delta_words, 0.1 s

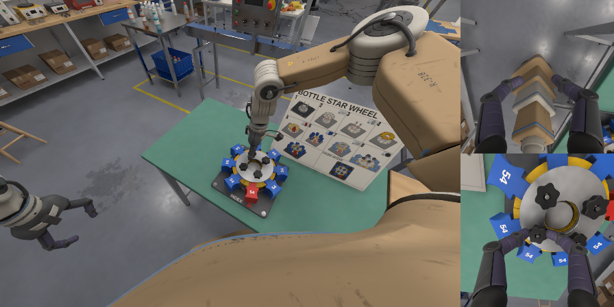R 94 508 364, 0 100 -1, -38 0 -92, 25, tips 0 -20 145, 0 21 145. L -411 467 84, 0 100 0, 29 0 96, 47, tips 0 32 146, 0 -32 146. Base. Head -17 54. Camera 620, 0 82 58, 100 0 0

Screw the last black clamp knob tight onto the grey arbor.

R right 0 cw 1 close 13t500504499i500494498 L right 0 open 1t500500500 B500500500 E501500
